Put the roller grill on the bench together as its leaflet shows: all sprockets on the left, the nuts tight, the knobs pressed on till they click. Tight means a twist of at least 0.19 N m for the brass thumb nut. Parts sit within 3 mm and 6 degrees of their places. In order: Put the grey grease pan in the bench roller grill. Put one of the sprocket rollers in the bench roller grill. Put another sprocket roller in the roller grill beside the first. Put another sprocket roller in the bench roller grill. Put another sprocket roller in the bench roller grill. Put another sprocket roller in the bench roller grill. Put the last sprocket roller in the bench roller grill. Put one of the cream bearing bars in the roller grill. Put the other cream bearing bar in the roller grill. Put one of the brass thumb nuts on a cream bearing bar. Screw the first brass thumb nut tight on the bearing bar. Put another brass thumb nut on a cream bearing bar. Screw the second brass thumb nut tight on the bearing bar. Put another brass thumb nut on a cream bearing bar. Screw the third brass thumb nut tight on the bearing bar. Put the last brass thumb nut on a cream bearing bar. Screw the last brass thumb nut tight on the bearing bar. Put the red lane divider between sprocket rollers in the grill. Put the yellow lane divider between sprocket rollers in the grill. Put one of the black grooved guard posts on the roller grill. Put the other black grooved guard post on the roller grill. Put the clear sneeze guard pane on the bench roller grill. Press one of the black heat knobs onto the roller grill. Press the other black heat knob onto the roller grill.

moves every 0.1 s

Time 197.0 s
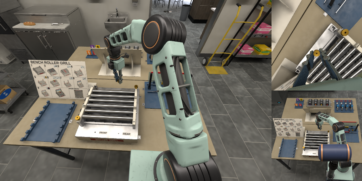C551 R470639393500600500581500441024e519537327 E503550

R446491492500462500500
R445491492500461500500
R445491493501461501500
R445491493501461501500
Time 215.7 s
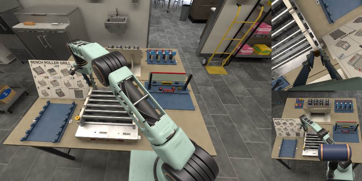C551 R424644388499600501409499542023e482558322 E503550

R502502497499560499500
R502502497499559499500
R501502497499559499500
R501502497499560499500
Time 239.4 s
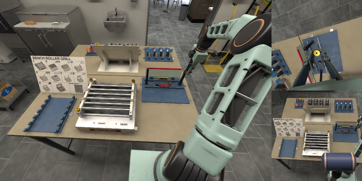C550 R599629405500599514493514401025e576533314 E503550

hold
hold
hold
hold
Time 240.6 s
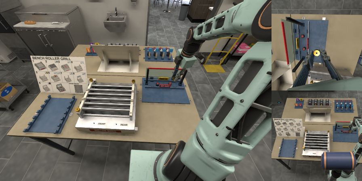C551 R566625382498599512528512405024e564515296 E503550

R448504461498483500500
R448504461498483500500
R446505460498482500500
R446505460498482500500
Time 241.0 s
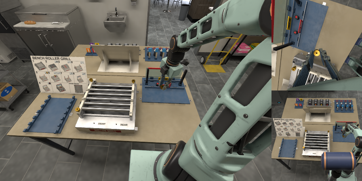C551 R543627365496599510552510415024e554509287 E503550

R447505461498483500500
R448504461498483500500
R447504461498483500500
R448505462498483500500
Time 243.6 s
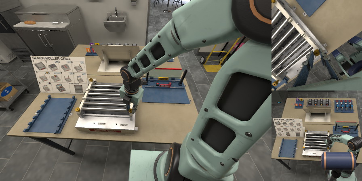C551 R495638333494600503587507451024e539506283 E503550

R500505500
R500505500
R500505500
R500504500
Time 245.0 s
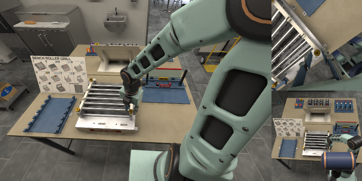C551 R495640333495600503587506451039e539506285 E503550

R500500499500498501500
R500500500500492500500
R500500500500485499500
R500501500499479498500
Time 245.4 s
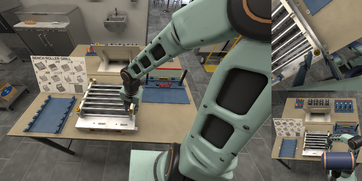C551 R495640333495600502594506466039e540507286 E503550

R500501500499474498500
R500501501500472498500
R500501501500473498500
R499500500500476498500
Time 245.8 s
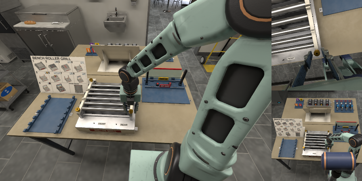C551 R495641333498600500600503506039e543508291 E503550

R499500500500481498500
R500500500501486499500
R500501500501491499500
R500500500500494499500
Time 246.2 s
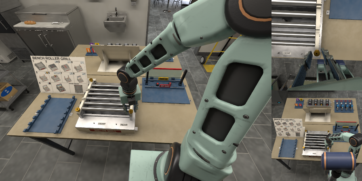C551 R495641333499600500597501524039e544509292 E503550

hold
R500500500500499500500
hold
R500500500
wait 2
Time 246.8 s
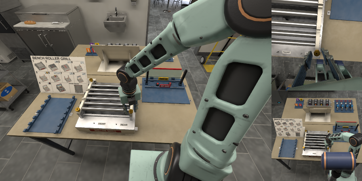C551 R495641333500600500596500527039e544509293 E503550

hold
R500502500
R500503499500499500475
hold
R500500500500500500500
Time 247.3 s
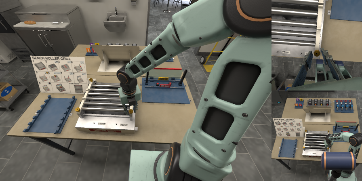C551 R495642333500600500596500527036e544510293 E503550

R500500500
hold
hold
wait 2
R500500500500525500500
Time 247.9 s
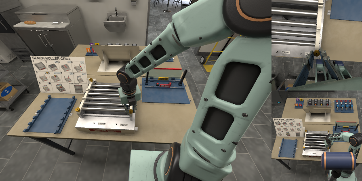C551 R495642333500600500596500527024e544510293 E503550

R500500500500550500500
R500500500500558500500
R500500500500560500500
R500500500500561500500
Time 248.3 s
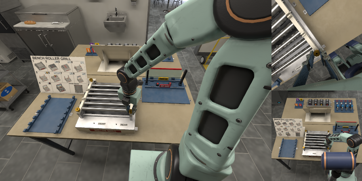C551 R495642333500600500586500448024e538508289 E503550

R500500500500559500500
R500500500500560500500
R500500500500560500500
R500500500500560500500
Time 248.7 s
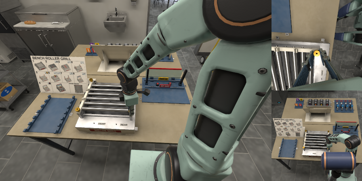C551 R495642333500600500514500401024e534507287 E503550

R500500500500560500500
R500501500500561500500
R500501500500559500500
R500501500500560500500
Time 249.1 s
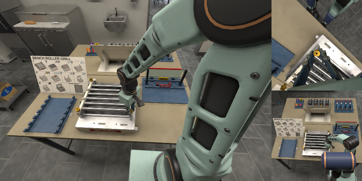C551 R495642333500600500431500428024e530506285 E503550

R500501500500560500500
R500501500500560500500
R500501500500560500500
R500501500500559500500
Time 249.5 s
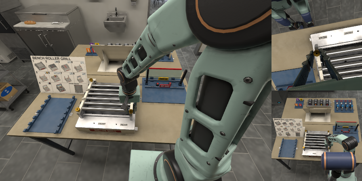C551 R495642333500600500400500509024e528506284 E503550

R500501500500559500500
R500501500500561500500
R500501500500560500500
R500501500500560500500
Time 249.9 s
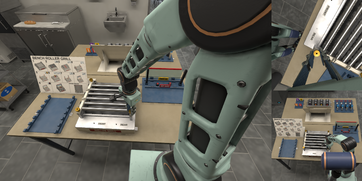C551 R495642333500600500445500583024e526506282 E503550

R500501499500560500500
R500501499500560500500
R500501499500555500514
R500501499500535500500
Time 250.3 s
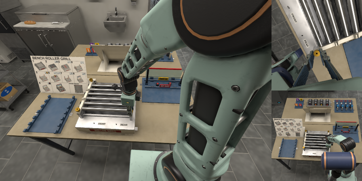C551 R495642333500600500529500596025e524506281 E503550

R500500500500512500500
hold
R500500500
hold
hold
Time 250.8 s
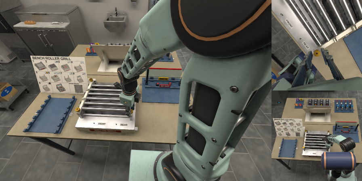C551 R495642333500600500539500592038e524506281 E503550

hold
R500500500500475500500
R500500500500450500500
R500500500500441500500
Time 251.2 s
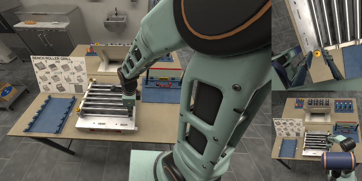C551 R495642333500600500504500600038e524506281 E503550

R500500500500440500500
R500500500500439500500
R501500500500441500500
R501500500500440500500
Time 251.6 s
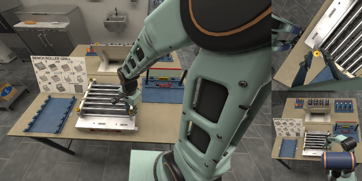C551 R495642333500600500424500565038e526506282 E503550

R500500500500440500500
R500500500500440500500
R500500501500440500500
R500501500500440500500
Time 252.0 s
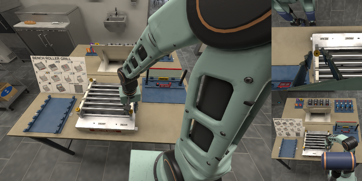C551 R495642333499600500404499471038e528506284 E503550

R500501500500440500500e508501506
R500500500500439500500
R500499501500441500500
R499500500500441500500
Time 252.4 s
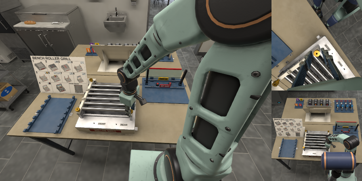C551 R495642333500600500464500407038e531507286 E503550

R499500500500441500500
R500500500501441500500
R500500500501441500500
R500500500500439500500
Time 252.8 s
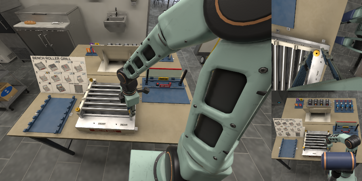C551 R495642333500600500550500413038e534507287 E503550

R500500500500441500500
R500500500500440500500
R501500500500441500500e515504510
R500500501500440500500
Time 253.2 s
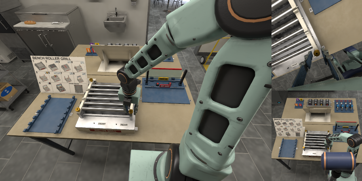C551 R495642333500600500597500475038e540508291 E503550

R500501501500446500500
R500500500500466500500
R500500500500488500500
hold
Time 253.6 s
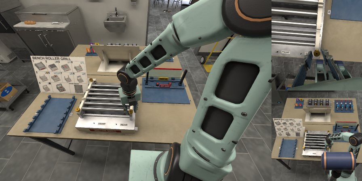C551 R495642333500600500596500527038e544510294 E503550

hold
R500500500500500500480
hold
hold
hold
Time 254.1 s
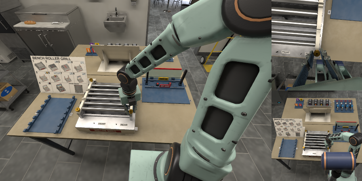C551 R495642333500600500596500527024e544510294 E503550

hold
hold
R500500500500504500500
R500500499500525500490
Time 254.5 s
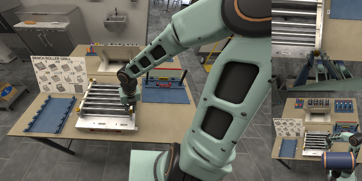C551 R495642333500600500598500521023e544510294 E503550

R500500499500548500500
R500500499500559500500
R500500500500560500500
R500500500500560500500
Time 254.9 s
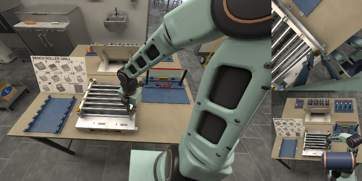C551 R495642333499600500580500440023e538508290 E503550

R500500500500560500500
R500500500500560500500
R500500500500560500500
R500500500500560500500
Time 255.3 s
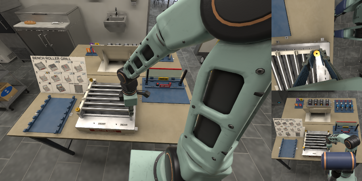C551 R495642333500600500502500400023e533507287 E503550

R500500500500560500500
R500500500500559500500
R500500500500559500500
R500501500500560500500
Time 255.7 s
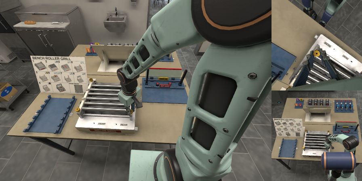C551 R495642333500600500431500428023e530506285 E503550

R500501500500560500500
R500501500500559501500
R500501500500560501500
R500501500500559500500
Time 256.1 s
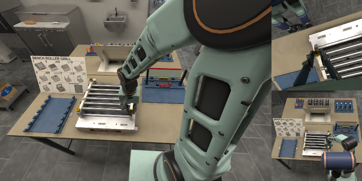C551 R495642333500600500402500521023e528506284 E503550

R500501500500559500500
R500501499500559500500
R500501499500559500500
R500501499500561501500
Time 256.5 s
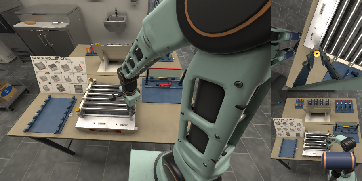C551 R495642333500600500455500589023e525506282 E503550

R500501499500560500500
R500501499500559500500
R500501499500556500515
R500501499500534500500
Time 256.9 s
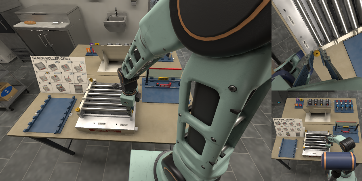C551 R495642333500600500535500594029e523506281 E503550

R500500500500512500500
R500500501500502500500
hold
R500500500
hold
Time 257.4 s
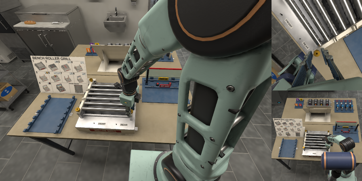C551 R495642333500600500539500592038e523506281 E503550

hold
hold
R500500500500475500500
R500500500500450500500
R500500500500440500500
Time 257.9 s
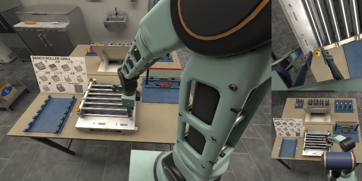C551 R495642333500600500504500600038e524506282 E503550

R500500500500440500500
R500500500500441500500
R500500500500441500500
R500500500500440500500
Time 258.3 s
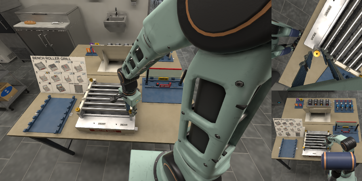C551 R495642333500600500425500566038e526506283 E503550

R500500500500439500500
R500500500500440500500
R500500500500440500500
R500500500500441500500
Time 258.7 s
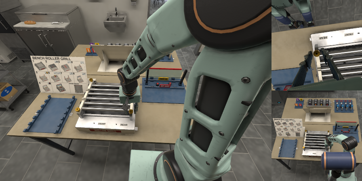C551 R495642333499600500402499483038e528506284 E503550

R500500500500439500500
R500500500500439500500e509501506
R500500500500439500500
R501500501500440500500
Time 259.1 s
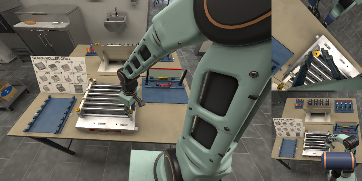C551 R495642333499600500444500417038e531507286 E503550

R500500500500441500500
R500500500501440500500
R500500500501441500500
R500500500500440500500
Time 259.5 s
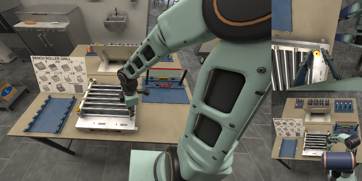C551 R495642333499600500540501408038e535507288 E503550

R500500500500440500500
R500500501500441500500
R500500500500440500500
R500500500500441500500
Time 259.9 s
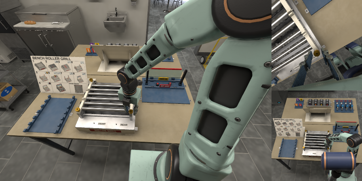C551 R495642333499600500593500464038e539508291 E503550

R500500500501445500500
R499500500501465500500
R500500500500488500500
R500500500
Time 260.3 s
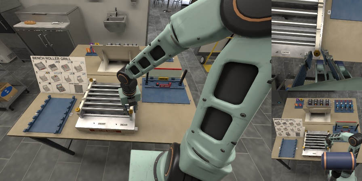C551 R495642333500600500596500527038e543509293 E503550

hold
R500500500500500500480
hold
hold
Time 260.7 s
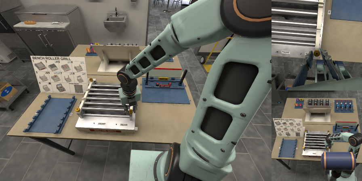C551 R495642333500600500596500527026e543509293 E503550

hold
R500500500500505500500
R500500500500525500500
R500500500500547500490
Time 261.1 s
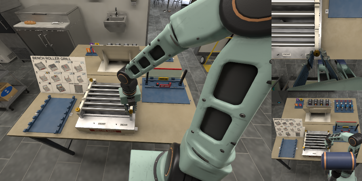C551 R495642333500600500599500512024e542509292 E503550

R500500499500558500500
R500500499500559500500
R500500499499560500500
R500500499499559500500
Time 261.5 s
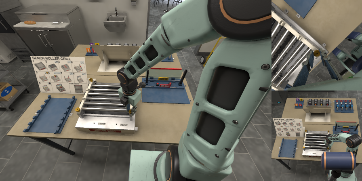C551 R495642333500600500572500431024e536507289 E503550

R500500499500560500500
R500500500500559500500
R499500500500559500500
R499500500500560500500
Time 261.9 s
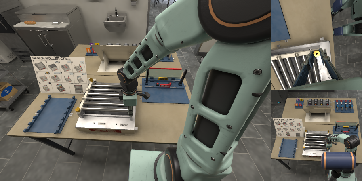C551 R495642333500600500492500400024e532507287 E503550

R499500500500561500500
R500500500500559500500
R500500500500559500500
R500500500500559500500
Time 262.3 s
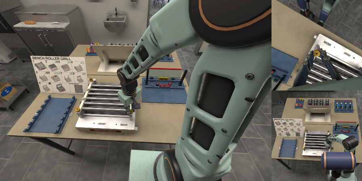C551 R495642333500600500416500445024e529506285 E503550

R500500500500559501500
R500500500500561501500
R500500500500560500500
R500500500500560500500
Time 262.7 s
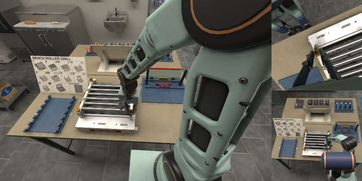C551 R495642333500600500405500531024e527506283 E503550

R500500500500560500500
R500500500500561500500
R500501500500560500500
R500501500500559500500
